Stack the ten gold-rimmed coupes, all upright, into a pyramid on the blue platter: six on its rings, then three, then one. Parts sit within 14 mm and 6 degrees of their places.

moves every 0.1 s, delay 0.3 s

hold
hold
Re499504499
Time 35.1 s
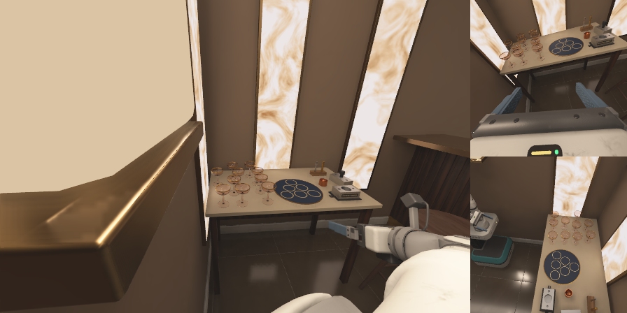C520 R580584347491549586599512504110e507528255 E496520

hold
Re499506499
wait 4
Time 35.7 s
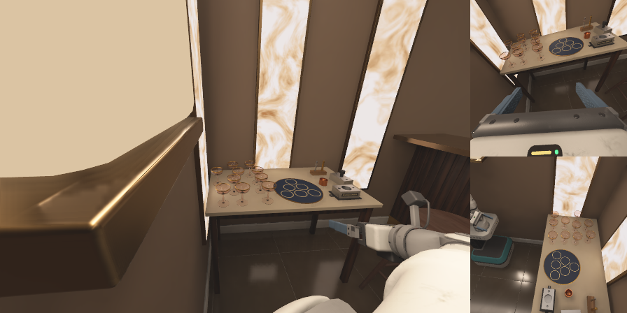C520 R580582347491549586599512504110e507528255 E496520

hold
R500503500e500503500
R500508500e500508500
R500513500e500514500
R500518500e500519500
R500523500e500521500
R500527500e502521501
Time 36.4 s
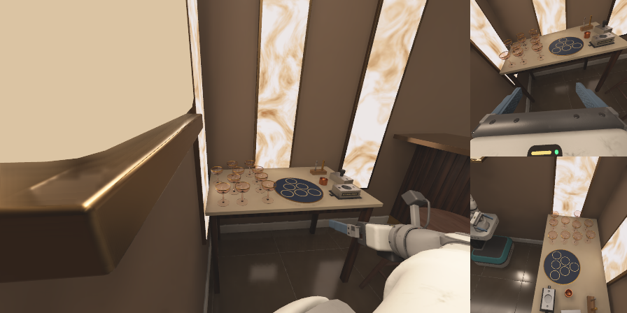C520 R580582347491549586599512504110e506528255 E496520

R500526500e502521501
R500523500e501521500
R500521500e500521500
R500520500e500521500
R500521500e500521500
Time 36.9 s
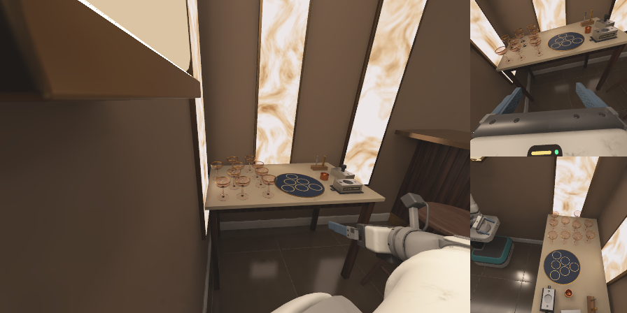C520 R580584347491549587599512504110e507528255 E496520

R500520500e500521500
R500521500e500521500
R500520500e500521500
R500520500e499521500
R500520500e500521500
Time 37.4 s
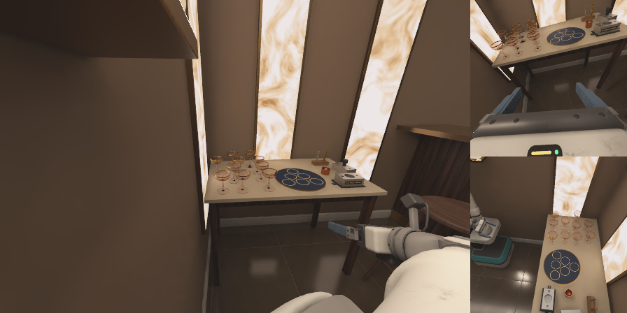C520 R580584347491549586599512504110e507528255 E496520

R500520500e500521500
R500520500e500521500
R500521500e500521500
R500521500e500521500
R500521500e500521500
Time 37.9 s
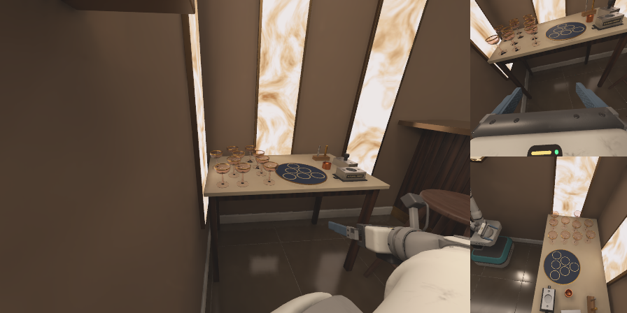C520 R580584347491549586599512504110e507528255 E496520

R500520500e500521500
R500520500e500521500
R500521500e500521500
R500519500e499522499
R500515500e498523499
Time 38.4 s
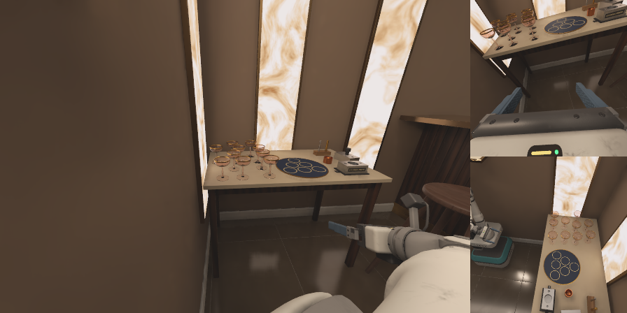C520 R580584347491549586599512504110e507528255 E496520

R500509500e498516499
R500504500
hold
hold
hold
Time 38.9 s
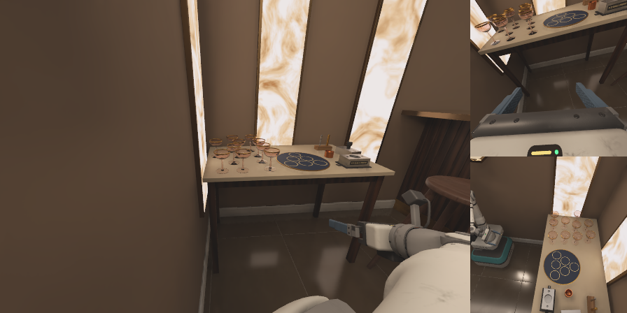C520 R580582347491549586599512504110e506528254 E496520

hold
B504500498
B511500494
B520500488
B528499481
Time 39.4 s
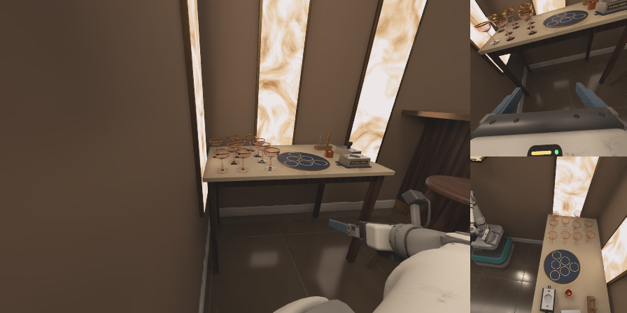C520 R580582347491549586599512504110e506528254 E496520

B536499475
B543499469
B549499465
B555498460
R501500500 B559498455
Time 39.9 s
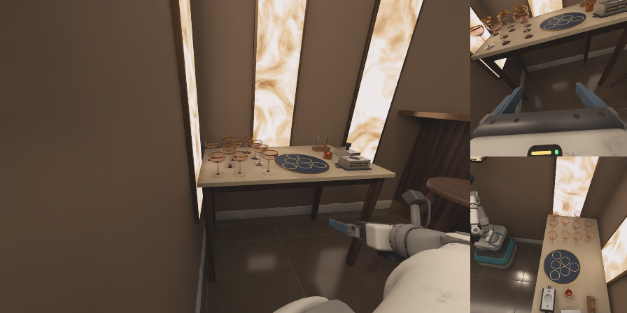C520 R580582347491549587599512504110e506528252 E496520

B563497452
B565497449
B567496447
B567496448
B566495448
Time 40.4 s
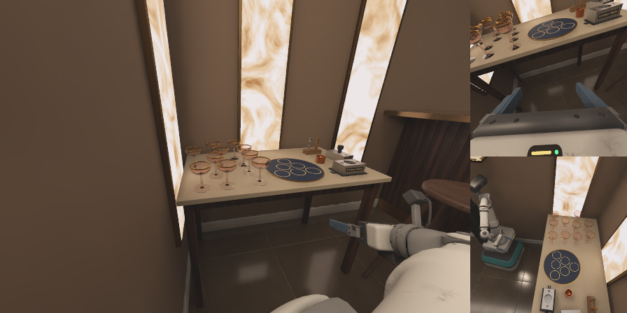C520 R581582347491549587599512504110e507528251 E496520

B563495451
B559494455
B555494460
B550494466
B544494473
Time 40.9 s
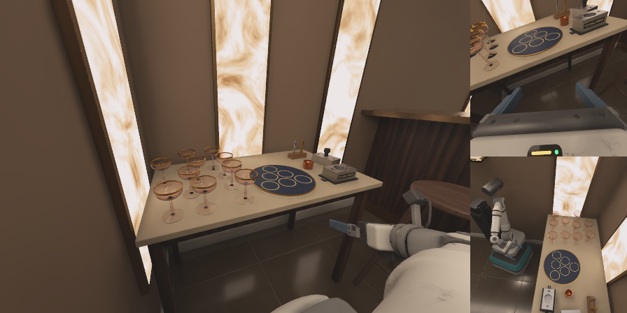C520 R581582347491549586599512504110e507528251 E496520

B536494481
B529494490
R499500500 B521494498
B513494503
hold
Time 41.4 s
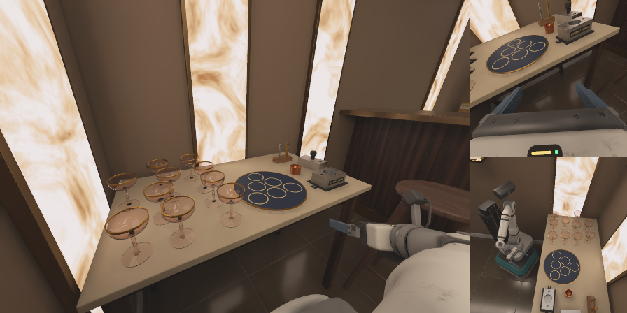C520 R581582347491549586599512504110e507528253 E496520

hold
hold
hold
B500500500
R500498500
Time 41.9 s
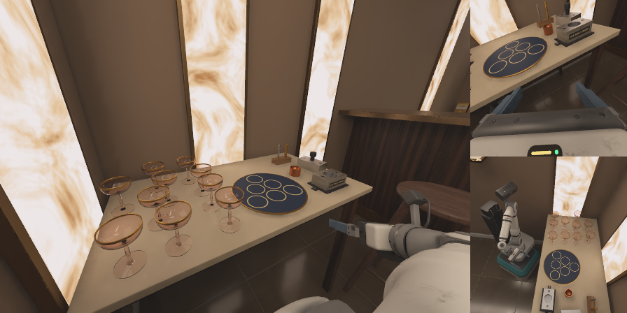C520 R580582347491549586599512504110e506528254 E496520

R500495500e500495500
R500491501e500490500
R500487500e500486500
R500484500e500483500
R500479500e500480500
R500475500e499478500
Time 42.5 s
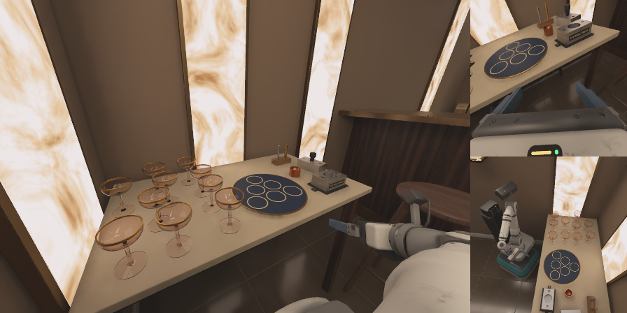C520 R580582347491549586599512504110e506528254 E496520

R500473500e499478500
R500475500e499478500
R500476500e499478500
R500478500e500478500
R500478500e500478500
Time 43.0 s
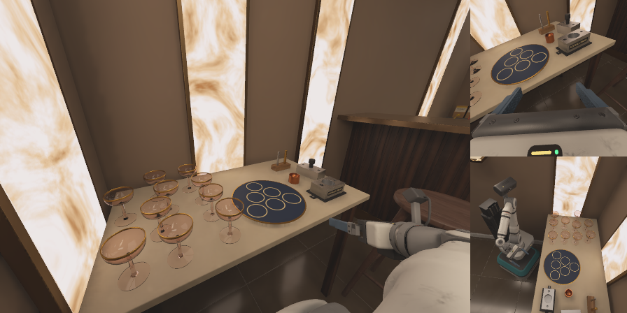C520 R580581347491549586599512504110e506528254 E496520

R500480500e500478500
R500479500e500478500
R500478500e500478500
R500478500e500478500
R500478500e500478500
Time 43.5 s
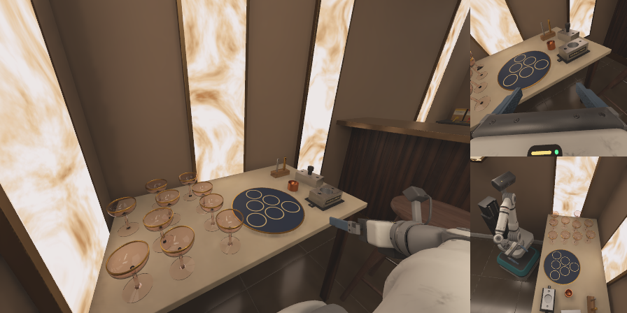C520 R580580347491549586599512504110e506528254 E496520

R500479500e500478500
R500479500e500478500
R500478500e500478500
R500478500e500478500
R500478500e500478500
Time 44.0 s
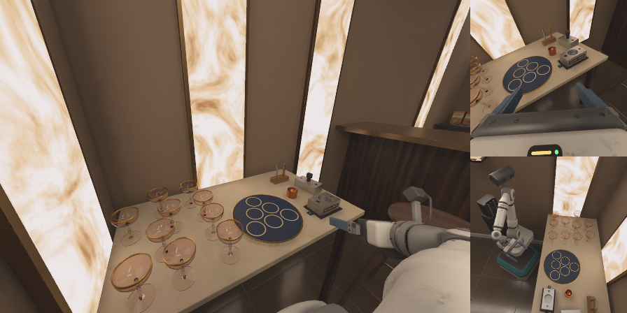C520 R580580347491549586599512504110e506528254 E496520

R500478500e500478500
R500478500e500478500
R500478500e500478500
R500479500e500478500
R500478500e500478500
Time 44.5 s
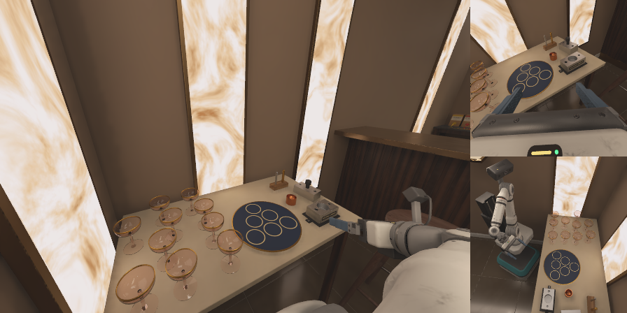C520 R580580347491549586599512504110e506528254 E496520

R500478500e500478500
R500478500e500478500
R500478500e500478500
R500478500e500478500
R500478500e500478500
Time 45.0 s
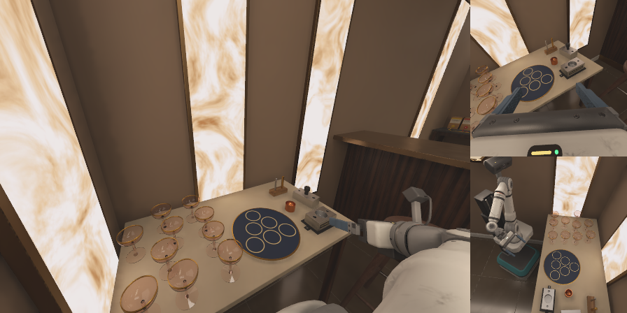C520 R580580347491549586599512504110e506528254 E496520

R500479500e501478500
R500482500e501478501
R500486500e502480501
R500491500e501486501
R500495500
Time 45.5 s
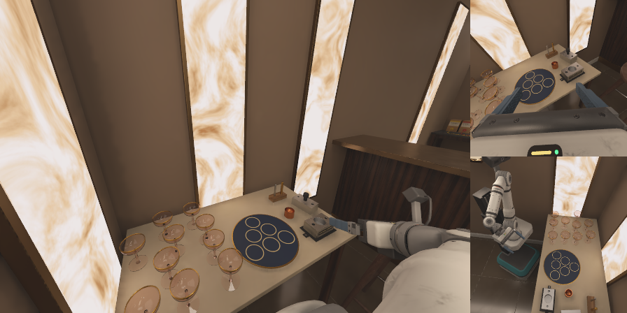C520 R580581347491549586599512504110e506528254 E496520

hold
hold
hold
hold
E504510
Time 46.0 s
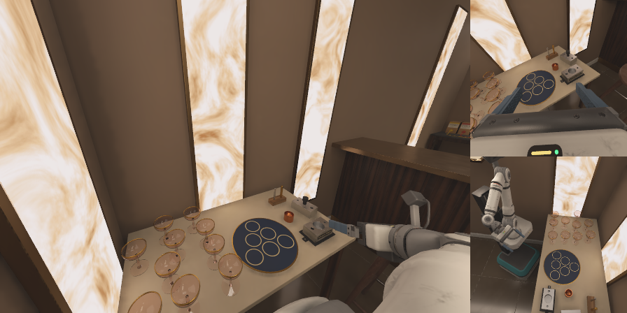C520 R580582347491549586599512504110e506528254 E496520

E512534
E521561
E527577
E524569
hold
hold
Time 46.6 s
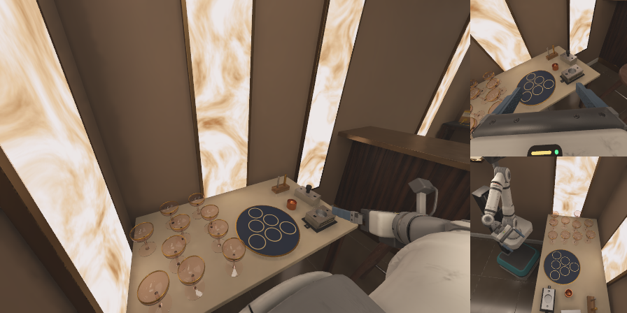C526 R584580344494549587599512500110e507526255 E498526

hold
hold
hold
hold
hold
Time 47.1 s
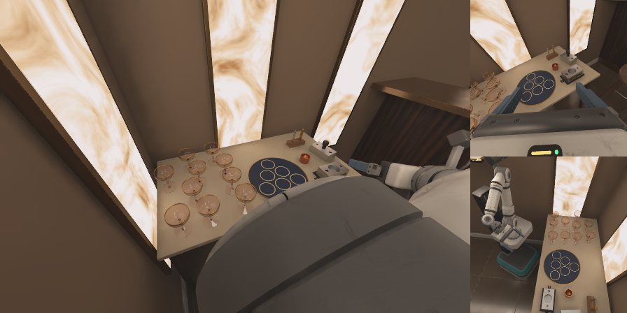C539 R593576338501549587599512492110e509522256 E502540

R497505507499497500500
R492511515498494500500
R485518524497490499500
R478523529496487499500
R471526531496484498500
R467528531496483498500
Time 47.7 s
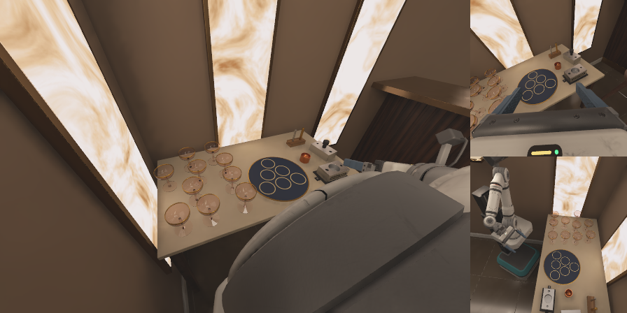C540 R591579342496551586599512497110e512522255 E503540

R461528529496483497500
R458528526496483496500
R456527521497483496500
R454526517497483496500
R453526514497483496500
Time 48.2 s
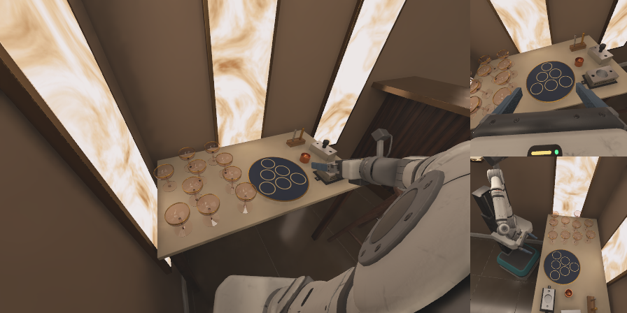C540 R575593358476558578597508524110e526519256 E503540

R451527510497483495500
R451527506497483495500
R450527502497482496500
R451527497496482496500
R452528493496483495500
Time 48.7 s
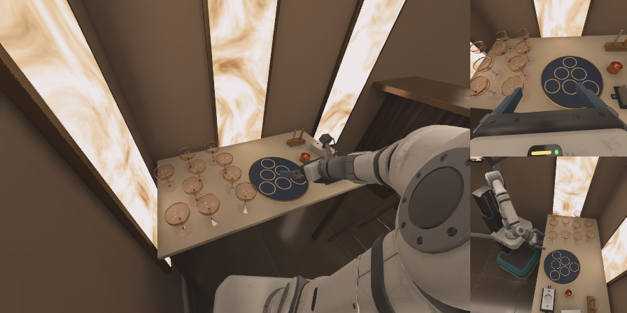C540 R550607366459565564585502552110e534518261 E503540

R454527489497484495500
R457526488497484496500
R465523488497487497500
R474518489498490497500
R485510492499494498500
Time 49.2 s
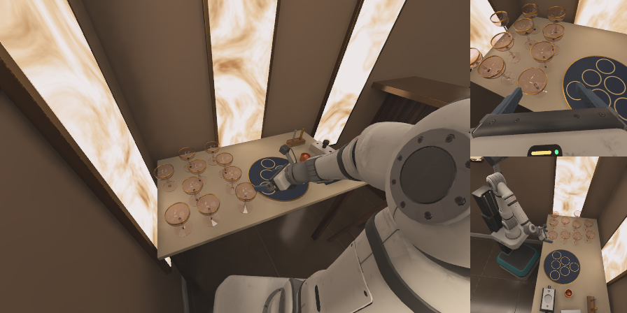C540 R526622364449572546566500575110e538518269 E503540

R494504496499497500500
hold
R500500500
hold
hold
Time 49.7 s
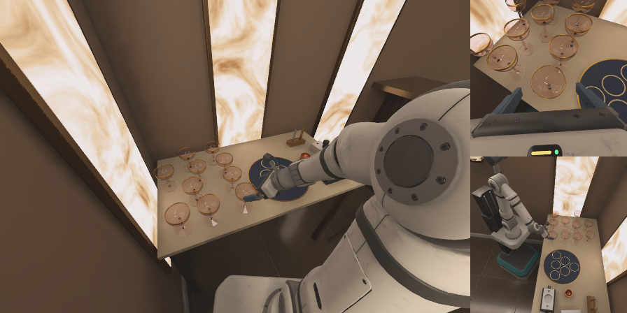C540 R516628360446575537556500583110e538518273 E503540

R494508504
R487517508
R483522511
R484521511
R488516508
R492511505
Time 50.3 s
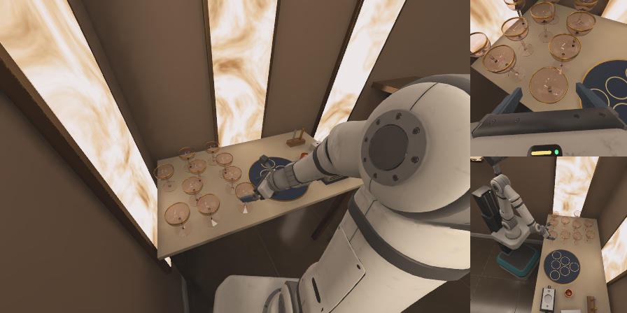C540 R512633362446575537556500583110e539518278 E503540

R496505502
hold
hold
hold
hold
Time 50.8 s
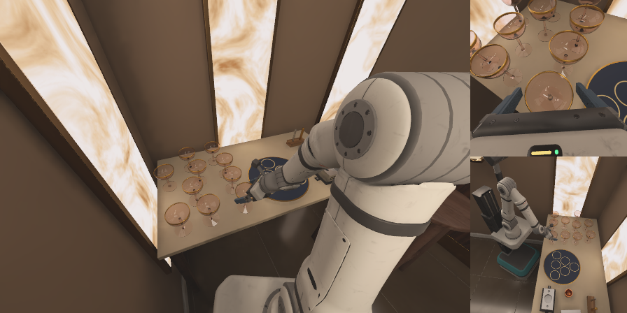C540 R508639365445575537556500583110e538520288 E503540

R500500500500500500474
hold
hold
hold
hold
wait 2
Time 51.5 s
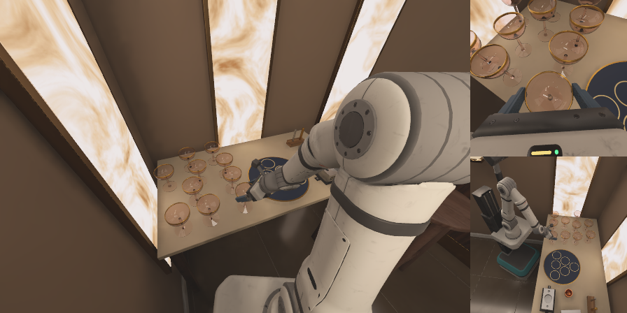C540 R508639365445575537556500583089e538520289 E503540

R500496500
R501491501
R505483503500501500500
R511477506500502500500
R522476514500505500500
R532479522500509500500
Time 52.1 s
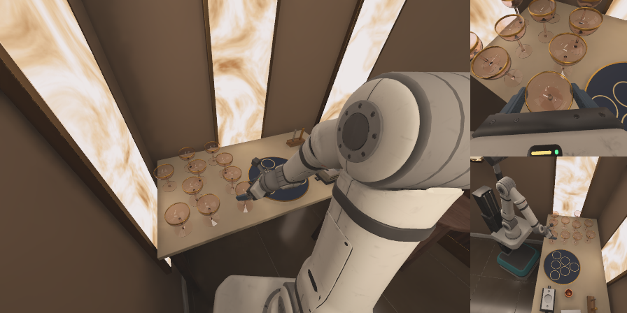C540 R508637366445575537556500583089e538520287 E503540

R541486529500514500500
R545491531501517499500
R547496531501518499500
R548499531500518500500
R548501531500518500500
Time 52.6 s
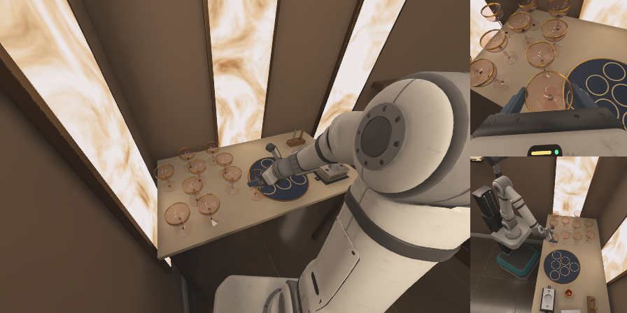C540 R523627376452575544568501573089e540519282 E503540

R548502531500517500500
R546503530500515499500
R543505528500513499500
R534507522501508500500
R524508515501504500500
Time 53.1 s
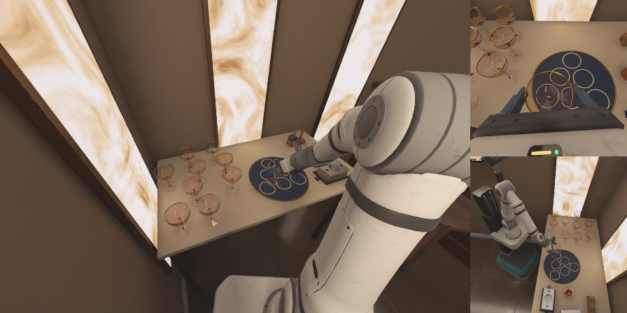C540 R548627392468575557587501549089e545521290 E503540

R513507508
R504504503
hold
hold
R500505499
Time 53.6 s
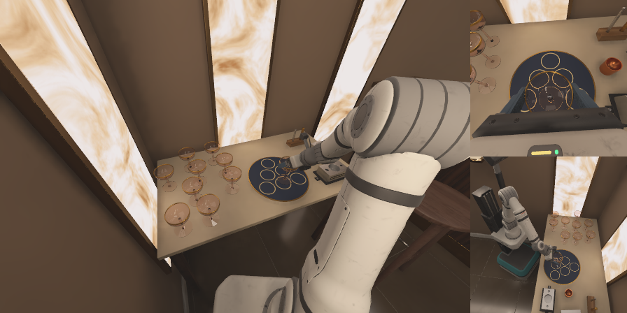C540 R561631400474575560592500540089e551524300 E503540

R500511499
R500514499
R499512499
R499509499
R500506500
R500503500
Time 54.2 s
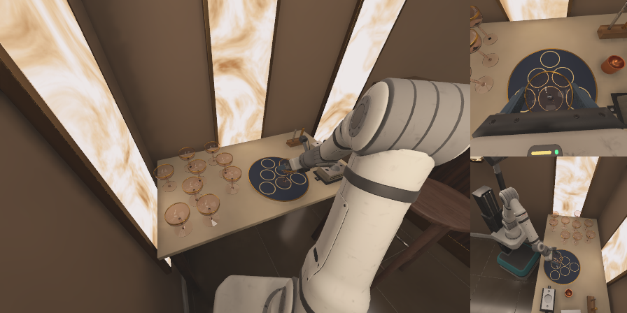C540 R561634400474575560592500540089e552525302 E503540

hold
hold
R500500500500500500521
hold
hold
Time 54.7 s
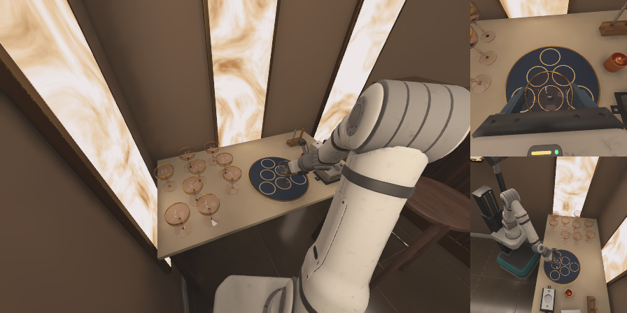C540 R561637400474575560592500540089e552526304 E503540

hold
hold
hold
hold
hold
R500491497
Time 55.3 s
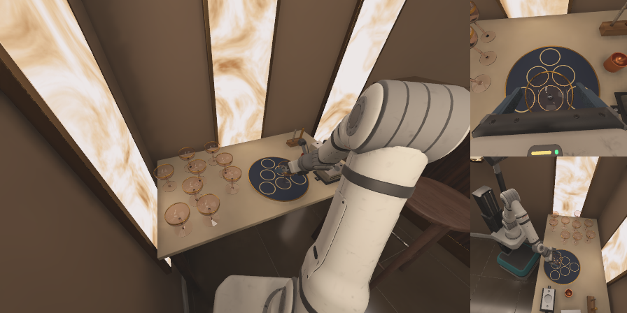C540 R561638400474575560592500540110e552526304 E503540

R499481494
R491472494
R480471496500498500500
R463476501500495500500
R451483505501492501500
R443491509502489501500
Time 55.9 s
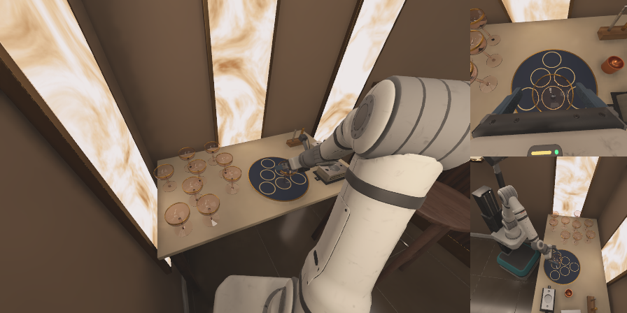C540 R558629398474575561592500540110e550524299 E503540

R441496511502488501500
R441500512502488501500
R441503512501487502500
R442504512501487502500
R442505513502488502500
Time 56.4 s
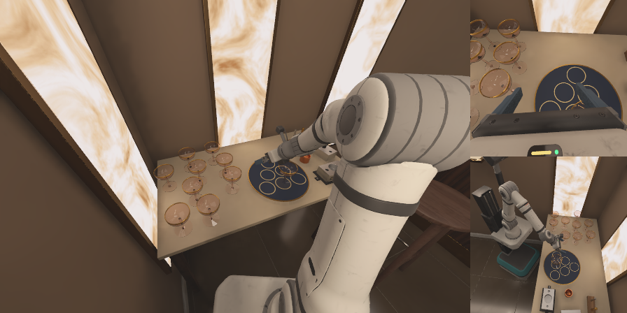C540 R532623402464574557584499554110e542522295 E503540

R443506513502489502500
R446507512501490501500
R456508511501494501500
R468509508
R483507505500499501500
